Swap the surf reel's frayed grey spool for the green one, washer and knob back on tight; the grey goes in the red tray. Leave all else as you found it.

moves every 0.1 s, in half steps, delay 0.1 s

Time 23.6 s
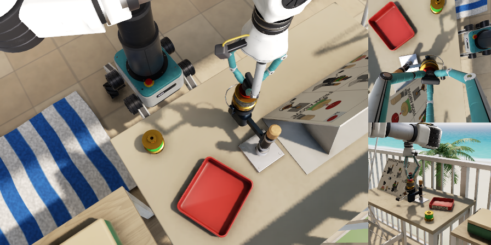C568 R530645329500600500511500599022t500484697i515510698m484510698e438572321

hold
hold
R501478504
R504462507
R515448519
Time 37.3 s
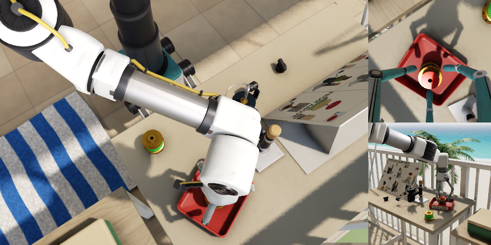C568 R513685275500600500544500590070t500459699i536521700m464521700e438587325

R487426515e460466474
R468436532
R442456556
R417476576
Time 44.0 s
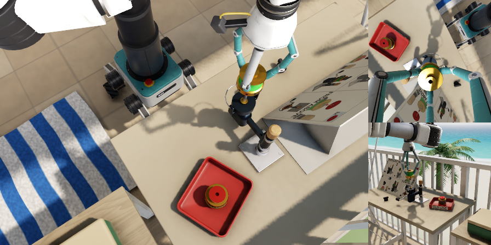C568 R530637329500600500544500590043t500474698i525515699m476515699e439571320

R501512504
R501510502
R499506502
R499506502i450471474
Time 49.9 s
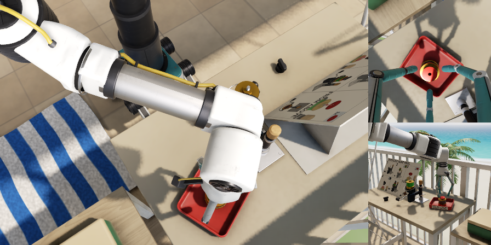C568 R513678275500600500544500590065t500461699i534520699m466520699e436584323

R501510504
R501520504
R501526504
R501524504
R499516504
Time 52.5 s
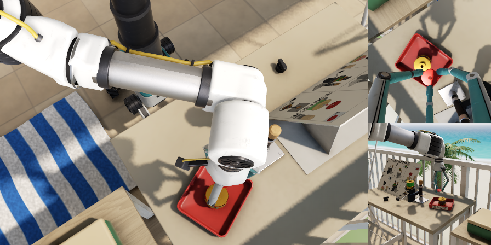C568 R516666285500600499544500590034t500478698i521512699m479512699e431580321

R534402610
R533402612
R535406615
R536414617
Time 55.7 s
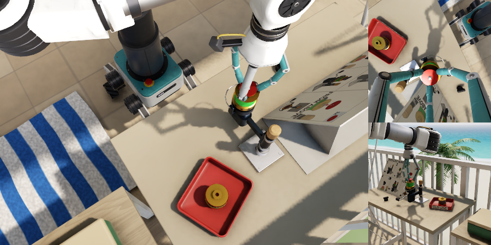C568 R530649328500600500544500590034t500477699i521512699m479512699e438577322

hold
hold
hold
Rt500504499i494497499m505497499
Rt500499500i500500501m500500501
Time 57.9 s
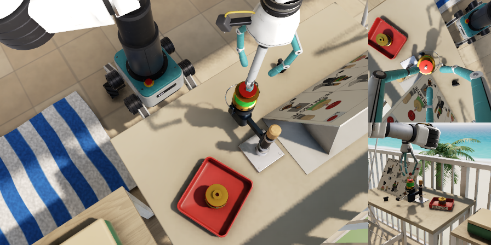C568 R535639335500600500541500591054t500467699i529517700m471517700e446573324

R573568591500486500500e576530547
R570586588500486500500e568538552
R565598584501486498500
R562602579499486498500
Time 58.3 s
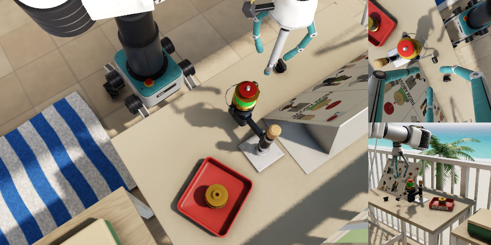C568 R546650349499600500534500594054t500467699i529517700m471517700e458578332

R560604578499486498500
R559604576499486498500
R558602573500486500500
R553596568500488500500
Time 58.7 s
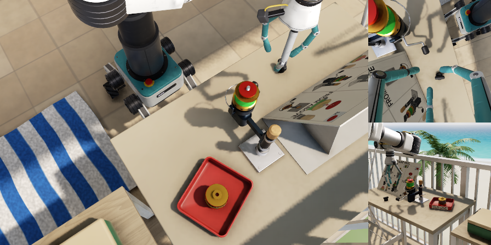C568 R556667361499600500527500596054t500467699i529517700m471517700e468586343

R547586560499488498500
R536574548499490498500
R524566532499492498500
R513550519
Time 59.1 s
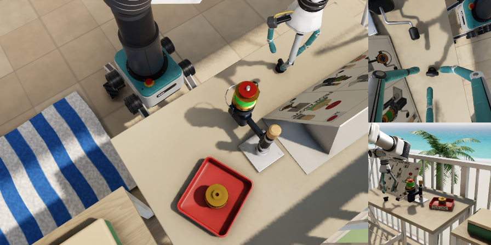C568 R563681370499600500520500598054t500467699i529517700m471517700e475592354

hold
hold
hold
hold
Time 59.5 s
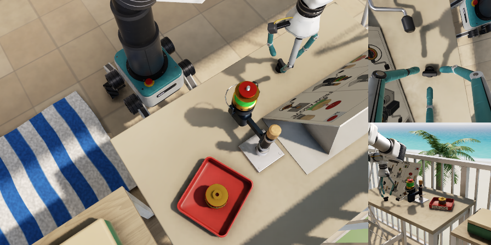C568 R564686371500600500519500598054t500467699i529517700m471517700e475594356

hold
R503512503
R503526505
R503540505
R501544504
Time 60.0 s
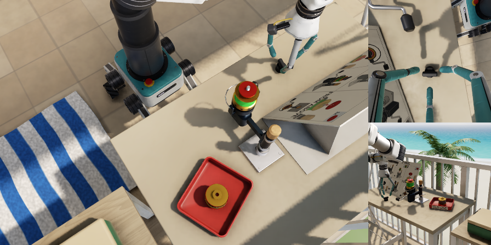C568 R565688371500600500519500598054t500467699i529517700m471517700e476595358

R499540502
R499532502e508508517
R499520502
hold
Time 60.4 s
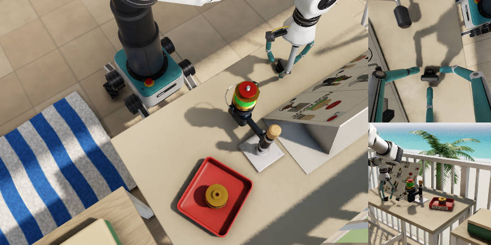C568 R565695371500600500519500598054t500467699i529517700m471517700e477597361

hold
hold
hold
Rt500505500i494497500m505497500
Rt500511500i490494500m510494500
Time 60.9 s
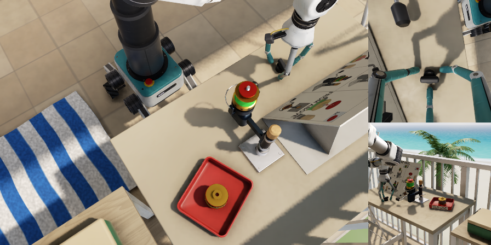C568 R565696371500600500519500598051t500468699i528516700m473516700e477597361

Rt500511500i489494500m510494500
Rt500501500i497499499m502499499
Rt500510497i485492495m514492495
Rt500502500i497498500m502498500
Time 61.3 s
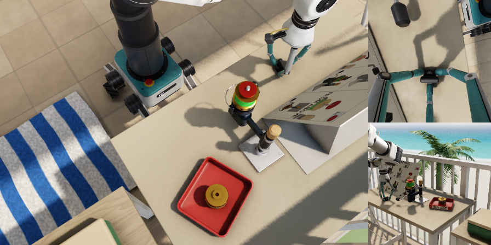C568 R565696371500600500519500598027t500478699i516510698m483510698e477597361

Rt500499501i501500501m499500501
Rt500514495i482489493m518489493
R499500502t500530488i464479481m536479482
Rt500538483i455474473m546473473
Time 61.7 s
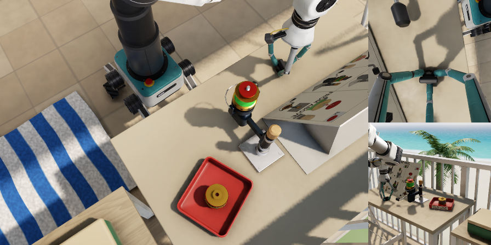C568 R565696371500600500519500598023t500481698i514509698m485510698e477597361

R499490504m545472473
R499476504m544471473
R496456499500498500500t500535485m544470473
R492438491500496500500
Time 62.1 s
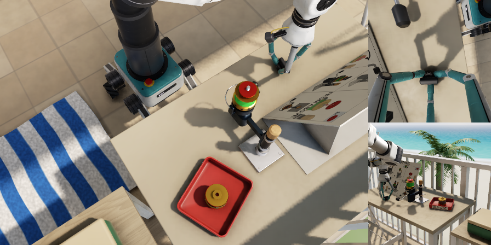C568 R565693371500600500519500598022t500482697i513509698m486511698e476596359

R483422480500492500500
R471412464500490500500
R458402452500488500500m543469472
R451394442500486500500e450446416
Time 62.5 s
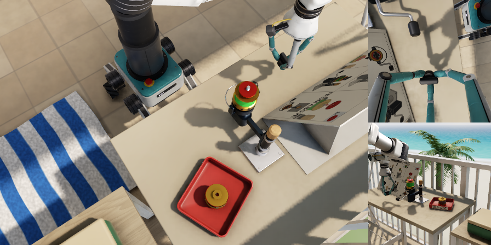C568 R561680366500600500514500599022t500482697i513509698m485511698e471591350

R443388437499486502500
R442384435499484502500
R440384434501484502500
R441386432501484502500
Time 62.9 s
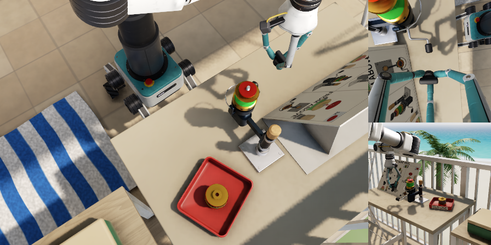C568 R552662356501600500506500600022t500482697i512509698m485511698e462582336

R439388430501484502500
R436392427499484502500
R433406424499486502500t500534485i458473474m543468472
R432424421500486500500
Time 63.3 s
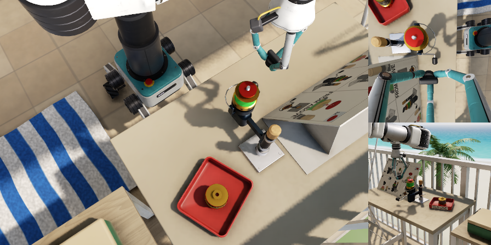C568 R542645343500600500497500600022t500481697i512509698m485510698e451573327

R435450424499488502500e430466461
R439472430501488502500t500536485i460474475
R452496444
R467514463499494502500
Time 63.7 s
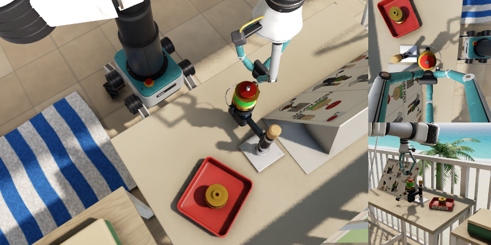C568 R532640331500600500491500600022t500481697i512508697m484509698e441569321

R483522480500496500500
hold
R498508499
hold
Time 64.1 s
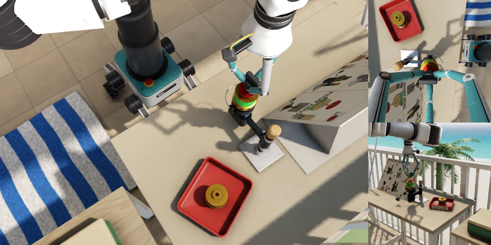C568 R530642329500600500489500599022t500481697i512508697m484509698e438570320

hold
Ri461473476
hold
R498502506
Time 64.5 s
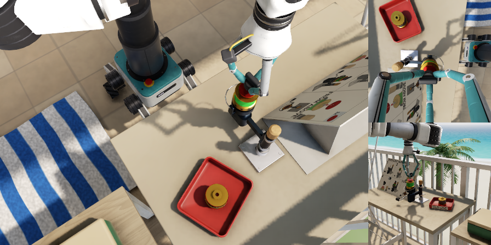C568 R530643329500600500489500599022t500481697i512508697m484509698e438570320

R496506507
R496508507
R496506505
R499506504
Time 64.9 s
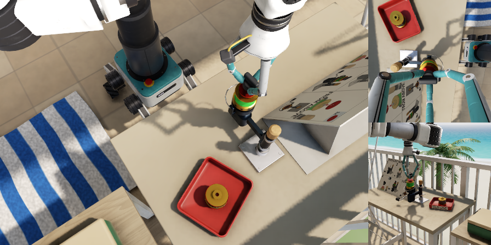C568 R529644329500600500489500599022t500481697i512508697m484509698e438571320

R499506502
R499506502
R501506502
R501508502t499535485m544469471
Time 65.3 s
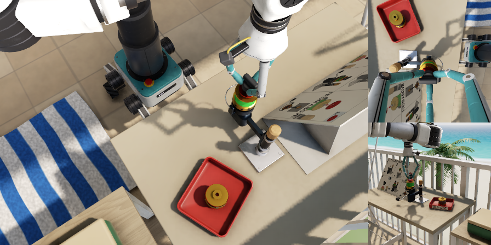C568 R529645329500600500489500599022t500481697i512508697m484509698e438572320

R501508502500502500500
R501506504500518500500
R501502504498542499500
R501500502498576499500
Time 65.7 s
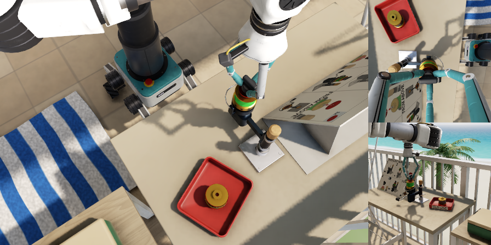C568 R529646329500600500497500600022t500480697i513507697m485509697e438573321

R501500502500606500500i461475477m543469472
R503500503500626500500e503516505
R503500503500634500500
R503500503499638502500
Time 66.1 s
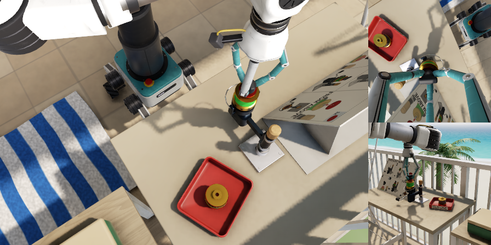C568 R530647329500600500556500583022t500480697i513507697m486510697e438575321

R501500502500632500500
R501500502500596500500t499536485i460476477m542467472
R499500502500554500500
hold
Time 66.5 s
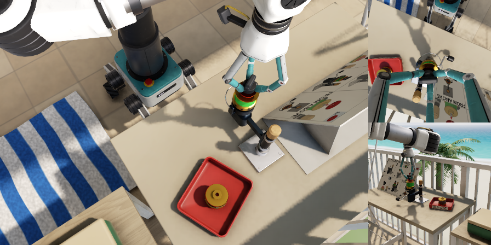C568 R530647329500600500592500538022t500480697i513507697m485509697e438578322

hold
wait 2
Rt500519494i479487491m523482489
Rt500499500i500500501m500500501
Ri501500500m499500500
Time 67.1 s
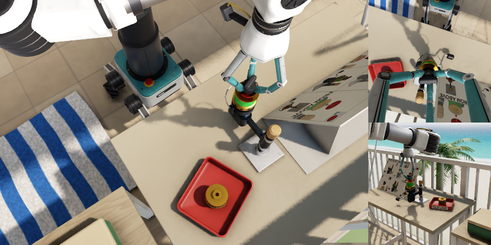C568 R530647329500600500594500535023t500480697i514508698m485510698e438578322

R499500504t500499500i501500500m499500500
Rt500498500i500500499m499500499
Rt500498500i501501500m499500500
Rt500491501i511507501m491504501
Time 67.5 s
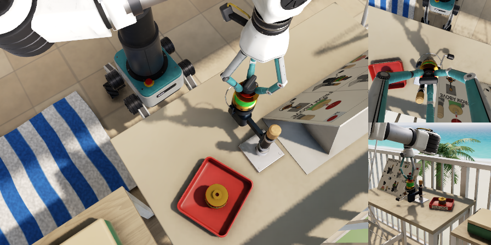C568 R530647329500600500593500535028t500477698i516509698m482512698e438579322

Ri513507501m488505501
Rt500495501i509505501m491504501
Rt500498501m497501501
R503488503
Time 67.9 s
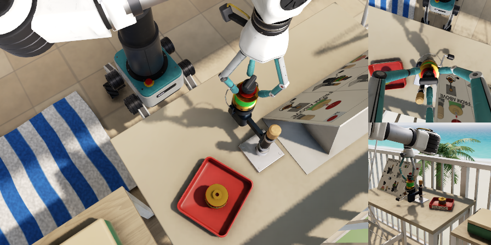C568 R530647329500600500593500536051t500469699i527516699m472516699e438579322

R506474502
R511468514
R519472535
R531484551
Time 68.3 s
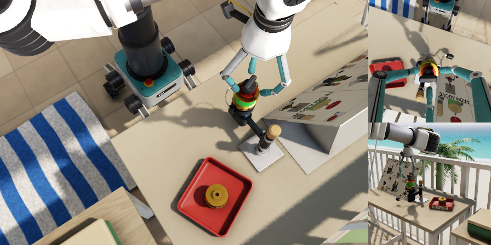C568 R531644330500600500593500536052t500468699i528516699m472516700e440577323

R543492550e545496517
R552496534e553490520
R556498508
R549498481
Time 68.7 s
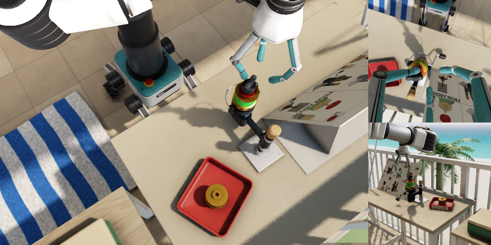C568 R537642336500600500593500536052t500468699i528516699m472516700e448576326

R537498461
R513498450
R487498446t500501500
R460498459
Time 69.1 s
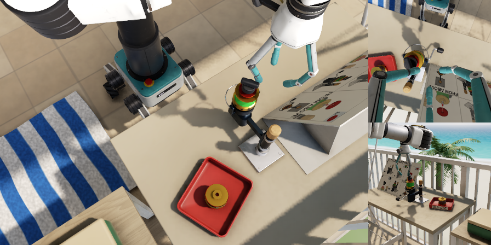C568 R543643331500600500593500536050t500470699i528516699m472516700e450575327

R443498481
R443498510500500500500t500496501
R452498536t500495501
R476498553t500495501
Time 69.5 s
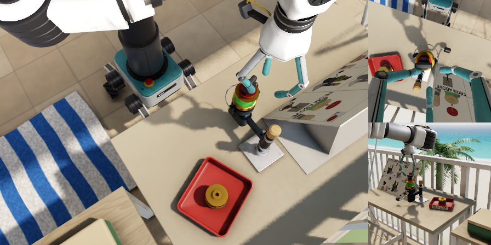C568 R535642327500600500593500535050t500471699i528516699m472516700e442576323

R501500561t500495500
R528500554
R549500538
R555498510t500503500
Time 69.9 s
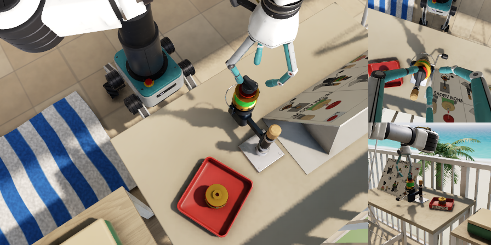C568 R535643335500600500593500536055t500463700i528516699m472516700e445577325

R553498482t500505500
R537498459t500507499
R515498444
R487498446t500503500e481486486
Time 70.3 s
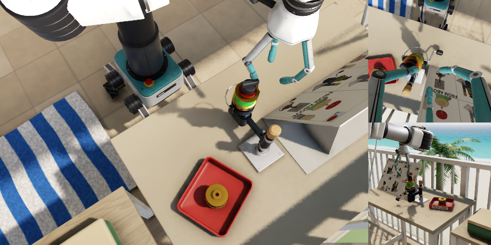C568 R543643333499600500594500535051t500468699i528516699m472516700e451576327

R461498457e459492477
R445498482
R441498510t500496501
R452498534t500494501
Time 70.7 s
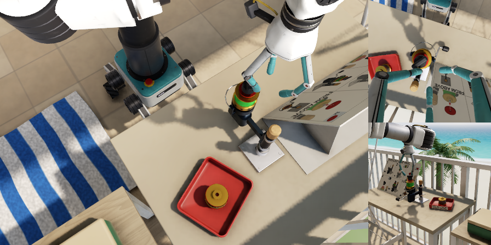C568 R538643327500600500594500535048t500473699i528516699m472516700e444575324

R474498553t500494501
R501498559t500494500
R527500556t500497500
R547500537
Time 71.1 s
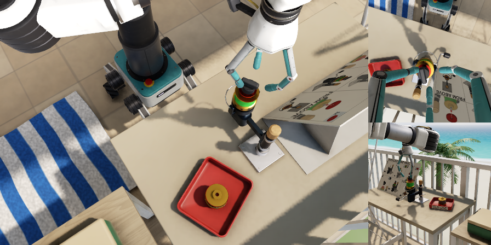C568 R533643333500600500593500536054t500464700i528516699m472516700e443577324

R557500511t500502500
R553498484t500505499
R540498458t500507499
R515498444t500505499
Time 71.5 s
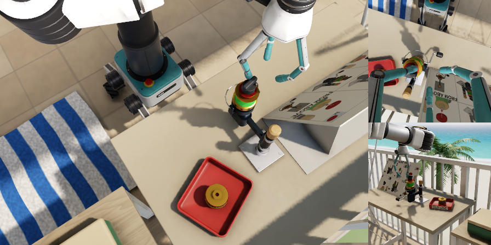C568 R541643335499600500594501535054t500464700i528516699m472516700e451576327

R485498444
R460496459
R443496481t500498501
R443498510t500496501
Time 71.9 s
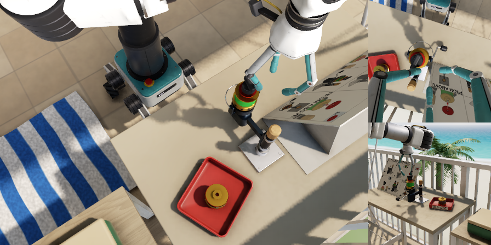C568 R540643327500600500594500535049t500472698i528516699m472516700e446576325

R452498536t500495501e459504484
R474500553t500495501
R501500561t500495501
R528498554
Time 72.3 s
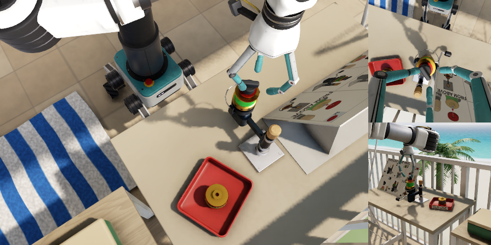C568 R533643331500600500594500535052t500467700i528516699m472516700e442576323

R549498538
R557498511
R555498485t500504499
R539498459t500506499
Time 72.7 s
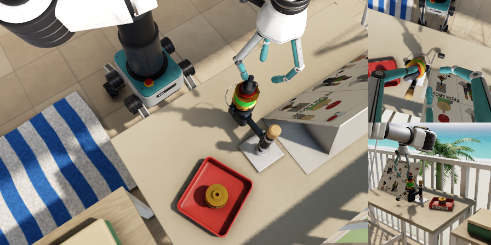C568 R539643337499600500594500535055t500462700i528516699m472516700e450576327

R515500444t500505499
R485498445t500504500
R459498456
R445496482t500498500
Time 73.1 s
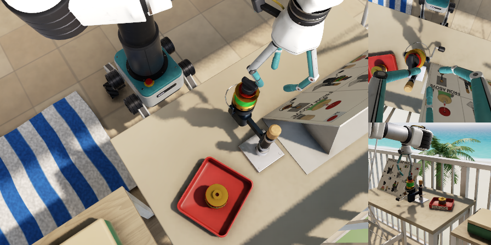C568 R542644329500600500594500535049t500472699i528516699m472516700e449575326

R443498510t500495501
R446502521t500494501
R453508517t500494501
R464512508
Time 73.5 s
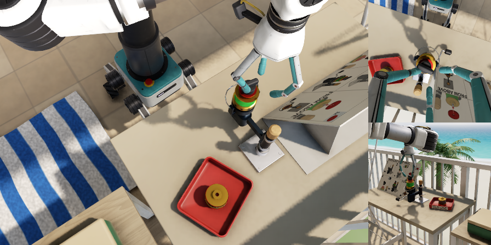C568 R533644328500600500594500535051t500469699i528516699m472516700e440577323

R480516503t500497500
R494514500t500501500
hold
hold
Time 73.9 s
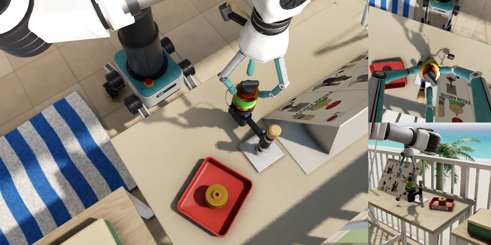C568 R530646328500600500594500535053t500466700i528516699m472516700e438579322

hold
R501498504
hold
Rt500503500i498499500m503499500
Rt500509500i493496500m508496500
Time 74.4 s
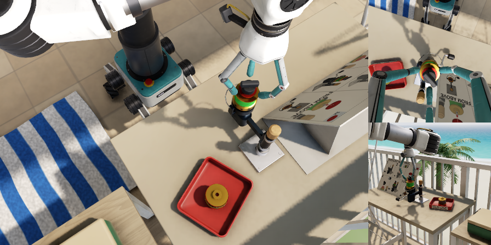C568 R530647329500600500594500535051t500468700i527516699m473516700e438579322

Rt500513500i490494500m511494500
Rt500513500i490494500m511494500
Rt500504499i496498499m504498499
Rt500515494i483490493m517490492
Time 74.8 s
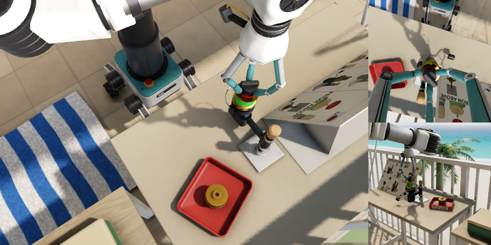C568 R530647328500600500594500535029t500478700i518510700m483510700e438579322

Rt500530487i466480482m535479481
Rt500534485i461477479m540477478
R501494504500504500500t500534485i459475477m541477477
R501494504498520499500t500525490i468478483m535484483e502494499
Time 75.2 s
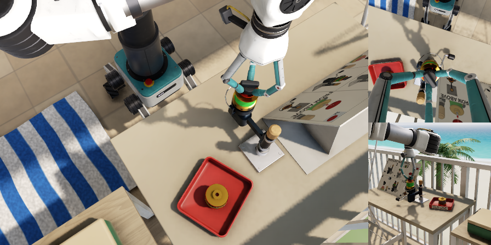C568 R530647328500600500594500535023t500483697i515511698m484507698e438579322

R501494504498540499500t500525490i467477482m536483482
R501494504498568499500t500529488i462474479m541481479
R501494504500590500500t500533485i457472474m545478475
R501494504500604500500
